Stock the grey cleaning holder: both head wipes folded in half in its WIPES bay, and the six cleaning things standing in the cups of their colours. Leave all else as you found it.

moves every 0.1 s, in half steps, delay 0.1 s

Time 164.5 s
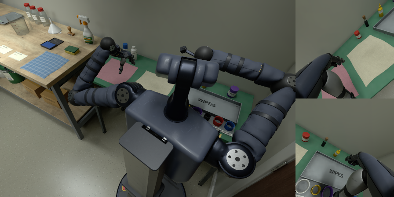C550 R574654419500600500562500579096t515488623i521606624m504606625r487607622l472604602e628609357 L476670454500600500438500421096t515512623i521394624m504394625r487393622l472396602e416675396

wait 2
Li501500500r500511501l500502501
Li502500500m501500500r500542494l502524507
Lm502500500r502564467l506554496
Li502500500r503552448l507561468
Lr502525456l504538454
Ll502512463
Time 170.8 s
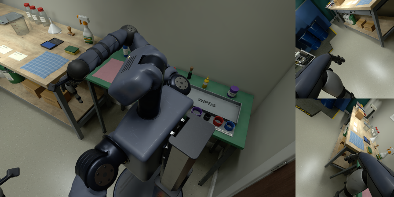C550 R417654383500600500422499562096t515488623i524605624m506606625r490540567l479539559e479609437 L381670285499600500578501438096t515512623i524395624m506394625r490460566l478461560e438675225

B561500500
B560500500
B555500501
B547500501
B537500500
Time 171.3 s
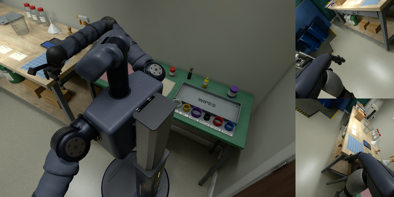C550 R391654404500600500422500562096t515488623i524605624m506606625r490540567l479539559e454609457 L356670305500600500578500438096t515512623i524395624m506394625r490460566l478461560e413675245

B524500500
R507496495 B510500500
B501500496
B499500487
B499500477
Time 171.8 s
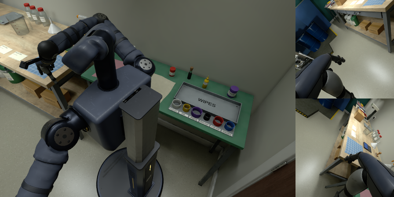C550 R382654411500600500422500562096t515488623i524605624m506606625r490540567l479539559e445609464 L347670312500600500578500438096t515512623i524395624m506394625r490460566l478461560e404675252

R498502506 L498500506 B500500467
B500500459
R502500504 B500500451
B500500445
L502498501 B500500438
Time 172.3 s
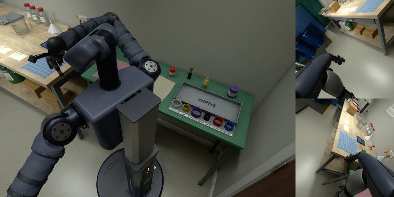C550 R391654423500600500431500572096t515488623i524605624m506606625r490540567l479539559e460609468 L342670330500600500569500428096t515512623i524395624m506394625r490460566l478461560e391675263

B500500432
B500500427
R502500501 B500500424
B500500421
B500500419
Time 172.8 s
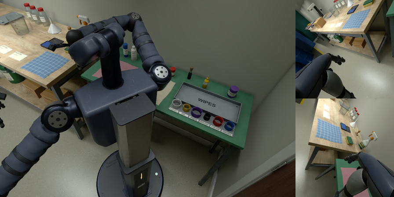C550 R411654443500600500452500588096t515488623i524605624m506606625r490540567l479539559e490609469 L340670366500600500548500412096t515512623i524395624m506394625r490460566l478461560e370675288

B500500418
B500500419
B500500420
B500500423
B500500427
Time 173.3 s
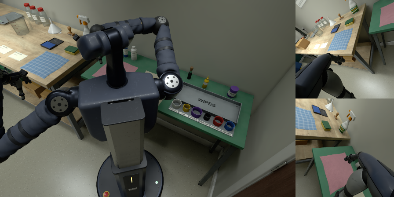C550 R441654460500600500480500598096t515488623i524605624m506606625r490540567l479539559e523609460 L350670408500600500520500402096t515512623i524395624m506394625r490460566l478461560e355674325

B500500432
B500500438
B500500444
B500500451
B500500459
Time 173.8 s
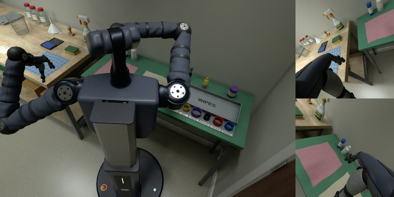C550 R466654466500600500503500600096t515488623i524605624m506606625r490540567l479539559e548609446 L365670436500600500497500400096t515512623i524395624m506394625r490460566l478461560e351674356

R498500499 L498500499 B500500468
B500500477
L497500498 B500500486
R497500500 L498500496
hold
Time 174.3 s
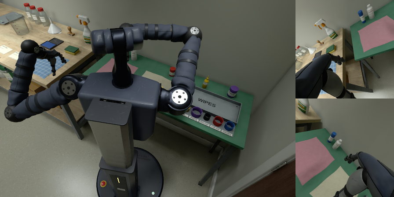C550 R480654466500600500516500599096t515488623i524605624m506606625r490540567l479539559e557609438 L377670450500600500484500401096t515512623i524395624m506394625r490460566l478461560e352675370

hold
hold
hold
hold
L502500501
L503502505501502498500
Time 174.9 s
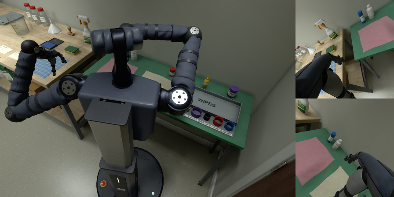C550 R480654466500600500516500599096t515488623i524605624m506606625r490540567l479539559e557609438 L377670449500600500483500401096t515512623i524395624m506394625r490460566l478461560e352675370

L505504509501502496500e503506510
L509508515499504494500e502510514
L512510520499504494500e502510517
L516512525501506493500e502510520
L519514530502506491500e504514524
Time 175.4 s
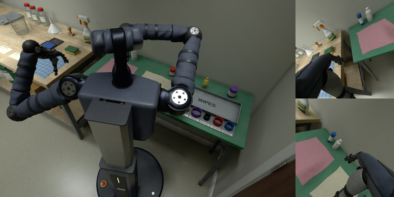C550 R480654466500600500516500599096t515488623i524605624m506606625r490540567l479539559e557609438 L379672452504600500481501402096t515512623i524395624m506394625r490460566l478461560e352676373

L523514536503508490500e506516528
L527516539501510488500e505514532
L532518543501510488500e506514535
L535518546501510488500e507516539
L538518548501512488500e509514543
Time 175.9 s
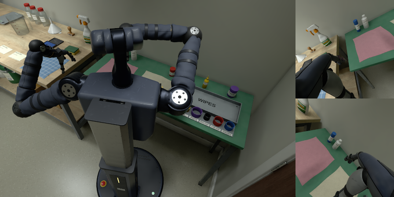C550 R480654466500600500516500599096t515488623i524605624m506606625r490540567l479539559e557609438 L386676463513599500473504404096t515512623i524395624m506394625r490460566l478461560e353680381

L544520550503512490500e510512546
L548520553502512491500e510510546
L550520552502512491500e512508550
L553520552502512494500e512506550
L553520552502512494500e512502550
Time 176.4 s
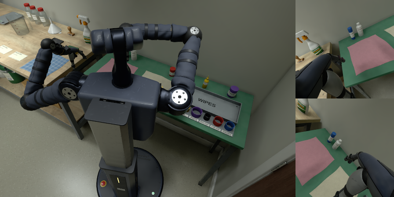C550 R480654466500600500517500599096t515488623i524605624m506606625r490540567l479539559e557609438 L396681475521598499464507407096t515512623i524395624m506394625r490460566l478461560e356682394

L554518551501514496500e512500550
L556520549501514498500e513496551
L554520548503512500500e512492550
L551520545503510502500e510488546
L545520543502510504500e509486543
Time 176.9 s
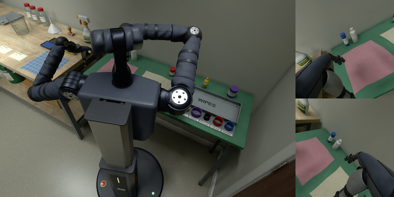C550 R480654466500600500516500599096t515488623i524605624m506606625r490540567l479539559e557609438 L413687490524597496452509413096t515512623i524395624m506394625r490460566l478461560e359681408

L542520541503510505500e509480543
L537522537503508505500e507478539
L531520535504506508500e507478536
L525520533503506510500e507476533
L519518530503506510500e506474531
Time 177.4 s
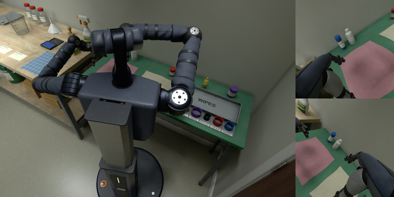C550 R480654466500600500516500599096t515488623i524605624m506606625r490540567l479539559e557609438 L422692500519598496445507417096t515512623i524395624m506394625r490460566l478461560e361675420

L516518528504504508500e505474527
L510518526505504509500e503474522
L505514522504502511500e502476520
L501512521503502510500e504480518
L499512517504502508500e503482515
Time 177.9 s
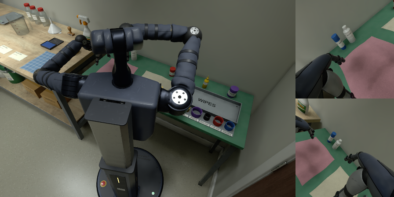C550 R480654466500600500516500599096t515488623i524605624m506606625r490540567l479539559e557609438 L426698509508600498440504420096t515512623i524395624m506394625r490460566l478461560e363669427

L498510516502502507500e501482511
L497506513502500507500e503486510
L497504510503500505500e501490506
L497504508502500504500e499490504
hold
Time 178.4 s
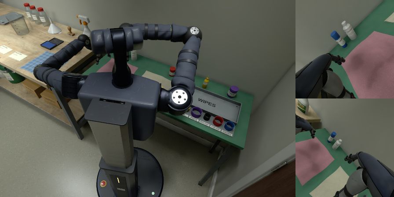C550 R480654466500600500516500599096t515488623i524605624m506606625r490540567l479539559e557609438 L426700513501600501439501421096t515512623i524395624m506394625r490460566l478461560e363664430

hold
L500500500
hold
hold
R497516508500502500500t500502501i500497501m500498500 Lt500498501i500503501m500502500
R494536518500504500500t500510501i500487501m500490500 Lt500490501i500513501m500510500
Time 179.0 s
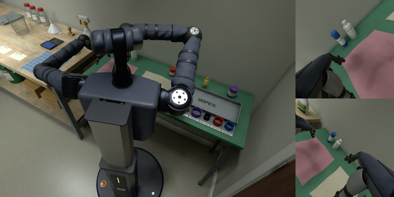C550 R480655466500600500517500599096t515488623i524605624m506606625r490540567l479539559e557609438 L425701513501600501439501421096t515512623i524395624m506394625r490460566l478461560e363664431

R489558527500508500500t500511501i500485501m500488500 Lt500489501i500514501m500512500
R486576537500510500500t500513501i500488500m500488500 Lt500487501i500511500m500512500
R482588542500512500500t500512500i500490500m500488500 Lt500488500i500510500m500512500
R483592545502512501500t500512500i500496500m500488500 Lt500488500i500504500m500512500
R483592545503512500500t500505500i500496500m500495500 Lt500495500i500504500m500505500
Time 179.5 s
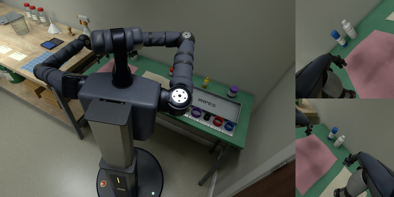C550 R477671474500600500524500597072t515503625i524588626m506591625r490540567l479539559e551617442 L425701513501600501439501421072t515497625i524411626m506409625r490460566l478461560e363664431

R484592543503512500500t500504500i500497500m500495500 Lt500496500i500504500m501504500
R483588540502512501500t500509500i500495500m500496500r500500498l500500499e468570515 Lt500491500i500505500m500504500r500500499l501499499
R483578538502510501500t500502500i500498500m500498500r500500499l500501500e476590511 Lt500498500i500502500m500502500
R489560530500508500500t500509499i500495499m500495499r500500499e479584507 Lt500491499i500505499m500506499
R492540519500506500500t500497500i500501500m500501500l500500501e486562502 Lt500503500i500500499m500499500e501504498
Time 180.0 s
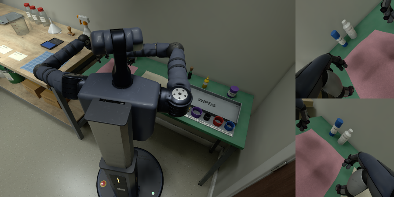C550 R472695486500600501534500594053t515514625i524582626m506582625r490540566l479539559e542635446 L425701513501600501439501421053t515486625i524418626m506418625r490460566l479461559e363664431

R498518509i500501500e492530501 Li500499500m500499500
Re498512499 Le500494500
R501500498
R500500500
hold
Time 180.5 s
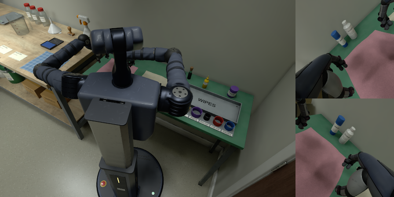C550 R471701488500600500537500593056t515512625i524582625m506583625r490540566l478539560e540644446 L425701513501600501439501421056t515488625i524417625m506418625r490460566l479460559e363664431

hold
R502512501e504520498 L503514500
R502528501500498500500e502540497 L503528500
R503546502e504544495 L504546501500498500500
R502554504500498500500e502546494 L503554502
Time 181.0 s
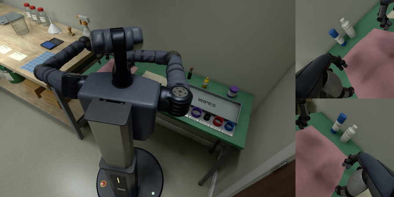C550 R471705489500600500536500593056t515512625i524582625m506583625r490540566l478539560e541648446 L425705514501600501439501421056t515488625i524418625m506418625r490460566l479460559e364665431

R502548501e502552491 L502550501
R502538501 L501540498
R500530500 L501530498
R501522498 L500522500
R501512498 L500512500
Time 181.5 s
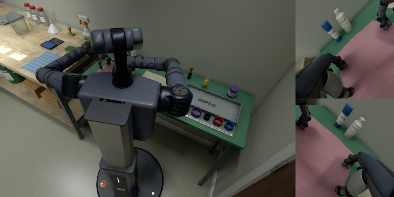C550 R471716489500600500535500594056t515512625i524582625m506583625r490540566l478539560e541658444 L426716514501600500440501420056t515488625i524418625m506418625r490460566l479460559e365669430

R500504500 L498506499
R500504500
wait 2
R500502500m500499500 L500504500
Rt500504500i500496500m500496500 L500502500t500496500i500504500m500504500
Rt500505500i500495500m500495500 Lt500495500i500505500m500505500
Ri500495500m500495500 Li500505500
Rt500505500i500495500m500495500 Lt500495500i500505500m500505500
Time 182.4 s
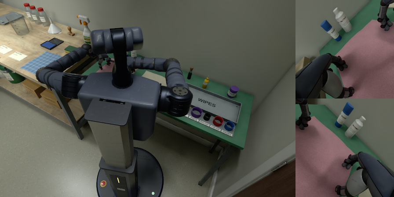C550 R471717489500600500535500594053t515512625i524579626m506580625r490540566l478539560e540659444 L426717514500600501440501420053t515488625i524420626m506420625r490460566l479460559e365669430

Ri500495500m500495500 Li500505500m500505500
Ri500495500m500495500 Lt500495500i500505500m500505500
Rt500500499i500495500m500495500 Lt500500499i500505500m500505500
Rt500499500i500495500m500495500 Li500506500m500505500
R502502501i500494500m500495500 Li500506500m500505500
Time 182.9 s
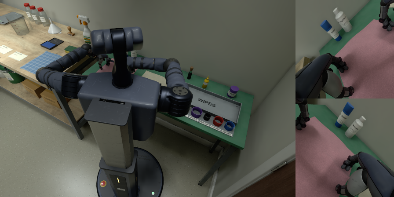C550 R471717489500600500535500594044t515514625i524572626m506574626r490540566l478539560e540659444 L426717513500600501440501420045t515487625i524427626m506427625r490460566l479460559e365669430

Ri500494500m500494500 Li500506499m500505500
Rt500501500i500494500m500494500 Lt500500501i500507500m500505500
Ri500494500m500494500 Li500507500m500505500
R500502497500500500500i500494500m500494500 Li499506500m500505500
Ri500494500m500493499 Li499509499m500505500
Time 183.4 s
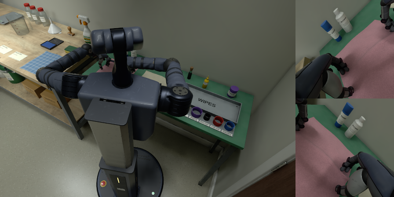C550 R472717489500600501535499594039t515513625i524563626m506569626r490540566l478539560e541659444 L426716514501600501440501420039t515487624i524432626m506434625r490460566l479460559e365669430

Ri500494500m500493499 Li499504499m500505500
Ri500493500m500493499 Lm500505500
R500502500i500493500m500494500 Lm500505500
Ri500491499m500495500 Lm500505500
Ri499490498m500495500 Lm500506500
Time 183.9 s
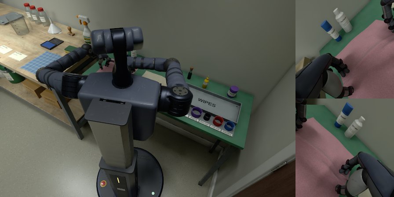C550 R472716489500600501536499593030t515513625i524556627m507560625r490540566l478539560e541659444 L426716514501600501440501420032t515486625i523437626m506441626r490460566l479460559e365669430

Rm500494500 Lm500506500
Rm500494500 Lt500493500i500501500m500502499
Rm500496499 Lt501488499i500504499m500503498
Rt500510499m499497498l501500499 Lt501484498i500506499m500505497r500500497l500500497
Rt501515498i499498499m499496497r500500498l501500498 Lt501484497i499507498m500506497
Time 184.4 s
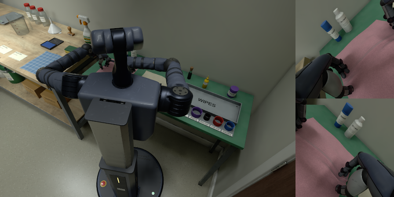C550 R472716489500600501535499593022t515514625i523546624m507555626r490540566l478539560e541659444 L426716514501600501440501420027t515484625i523438625m506445625r490460566l479460559e365669430

Rt501518498i499496499m499495498r500500497l501500497 Lt501487498i499506499m500505498r500500497
Ri499496498m500495498r500500497 Lt500492498i499504499m500504499r500500497l501499498
Rt500508499i499497499m500496499r500500497l501500497 Li500503500m500503500l501499498
Rt500506499m500496499r500500497 Lt500496500i500503500m499503500r500500497l501499498
Rm500496499l500500498 Lt500497500i500503500m499503500r500499497l500500498
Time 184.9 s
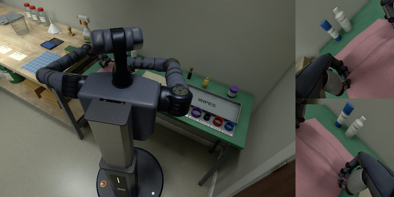C550 R472717489500600501535499594003t516529623i523544623m506549623r490540562l479539556e541659444 L426717514501600500440501420002t516467622i522447624m506453623r490460561l479460555e365669430

Rt500508498m500495499r500500497l500500498 Lt500496500i500504500m500504500l500500498
Rm500495499l500500498 Lt500495499i500504499m500504499r500499498l500500498
R500496500t500509498r500501497l500501498 L500496500t500494499i500504499m500505499r500499498l500499498
R500482500l500501498 L500484500t500493498i499504499
R500466500m499496498 L500464500t500492498r500499499
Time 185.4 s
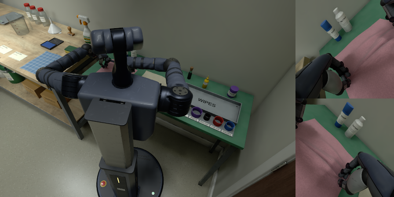C550 R472717489500600501535499594001t516529623i522544623m507547624r490540559l479539553e541659444 L426717514501600501440501420000t516467623i523450624m506455624r490459558l479459552e365669430

R501446498t500509498i499497499r500501499l500501499 L500444500i499504499r500499499
R501436498l500501499 L501436498
R501446498r500501499 L501446498t500491498r499499499
R500462500m499496499r499501499l500501499 L500462500
R500480500 L500480500i499504499
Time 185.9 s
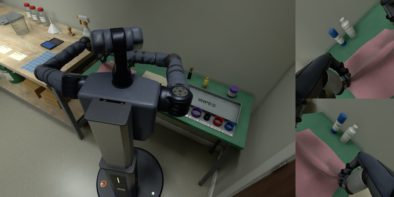C550 R472703489500600501535499594000t516530624i522544624m506546624r490541557l478541551e542652446 L426703513501600501440501420000t516467623i523452624m507455625r490458556l478458551e364665431

Rt500510498r500501499 L500494500
Rm500496498 Lr500499500
Rr500501500 Lt500490497
hold
R500496500 L500496500
R500484500e500500500 L500484500
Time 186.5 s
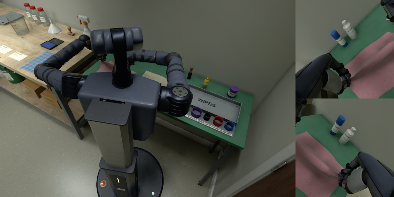C550 R472701489500600501535499594000t516530624i523544624m506545625r490543556l478542551e542650446 L426701514501600501440501420000t516467624i523452625m507455625r490457556l478458551e364664431

R500466500e502486501 L500466500
R501446498e499452504 L500446500
R503430500e502436504 L501432498
R501428498e502440501 L501428498e501488506
R500434500e498438499 L500434500e503474512
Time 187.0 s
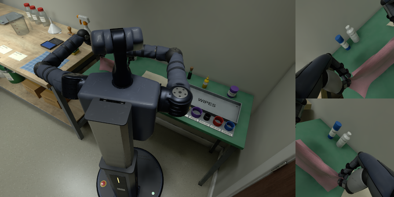C550 R472690489500600501535499593000t516530624i523544624m506545625r490543556l478542551e542642446 L426690514501600501440501420000t516467624i523452625m507455625r490457556l478458551e364661433

R500452500e500452497 L500450500
R500468500 L500466500
R500484500 L500486500
hold
L500500500
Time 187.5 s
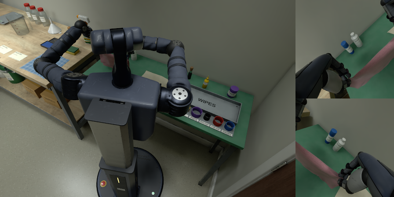C550 R472678489500600501535499594000t516530624i523544624m506545625r490543556l478542551e542632446 L426678513501600501440501420000t516467624i523452625m507455625r490457556l478458551e365657435

hold
hold
hold
hold
L503500500
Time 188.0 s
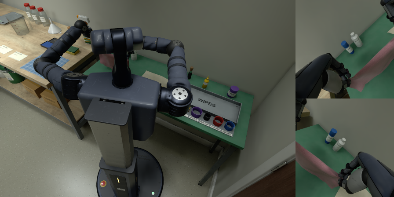C550 R472678489500600501535499594000t516530624i523544624m506545625r490543556l478542551e542632446 L426678513501600501440501420000t516467624i523452625m507455625r490457556l478458551e365657435

hold
hold
hold
hold
hold
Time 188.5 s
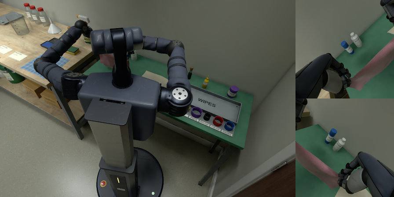C550 R472678489500600501535499594000t516530624i523544624m506545625r490543556l478542551e542632446 L426679514501600501440501420000t516467624i523452625m507455625r490457556l478458551e365657435

hold
hold
hold
hold
hold
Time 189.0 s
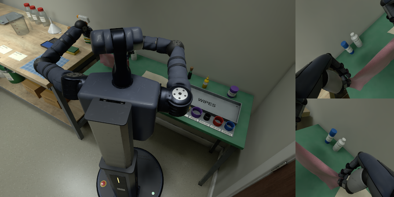C550 R472678489500600501535499594000t516530624i523544624m506545625r490543556l478542551e542632446 L426679514501600501440501420000t516467624i523452625m507455625r490457556l478458551e365657435

hold
B500500498
B500500490
B500500476
R504500498 L504498501 B500500461
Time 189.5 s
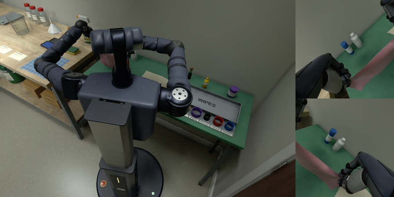C550 R473678489500600501536499593000t516530624i523544624m506545625r490543556l478542551e542632445 L427679514501600501439501421000t516467624i523452625m507455625r490457556l478458551e366657436

R507500501 B500500448
R507500501 L507500501 B500500438
B500500432
B500500429
L500498500 B500500428
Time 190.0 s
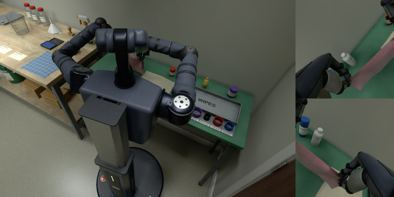C550 R500679488500600501554499584000t516530624i523544624m506545625r490543556l478542551e559632431 L461679521501600500424501435000t516467624i523452625m507455625r490457556l478458551e384657458

B500500430
B500500436
B500500445
B500500457
L496500499 B500500470
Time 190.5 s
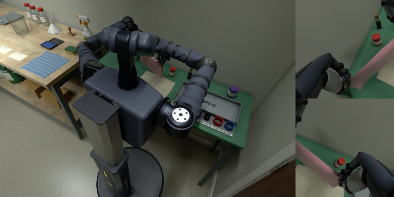C550 R532679478500600501573499568000t516530624i523544624m506545625r490543556l478542551e575632408 L503678520501600500411501455000t516467624i523452625m507455625r490457556l478458551e413657478

L494500501 B500500485
R496500502 L493500502 B495500497
B484500502
B474500503
B474500503
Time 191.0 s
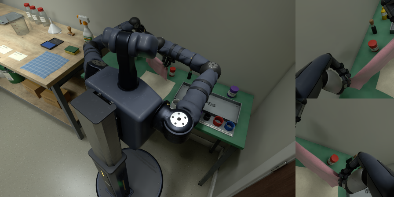C550 R537679474500600500577500564000t516530624i523544624m506545625r490543556l478542551e576632401 L510679518500600500408500460000t516467624i523452625m507455625r490457556l478458551e417657479

R496494492 B485500503
hold
hold
L507508508
hold
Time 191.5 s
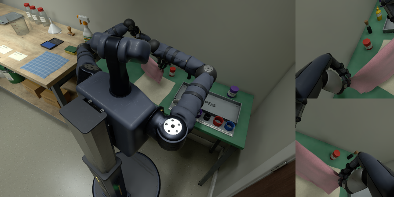C550 R531679468500600500577499564000t516530624i523544624m506545625r490543556l478542551e571632396 L504679512501600500409501460000t516467624i523452625m507455625r490457556l478458551e412657473

hold
hold
hold
hold
hold
